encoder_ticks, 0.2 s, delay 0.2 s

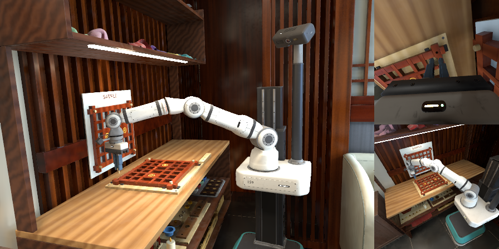R joints 54 58 43 0 79 -46, 490 -588 76, -1 0 -100, -14 -99 0, 11. Torso joints 401. Base. Camera 1444 256 455, -89 -44 -15, -44 90 -5
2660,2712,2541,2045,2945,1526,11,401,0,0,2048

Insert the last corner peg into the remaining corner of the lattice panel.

2656,2737,2525,2046,2931,1530,0,401,0,0,2048
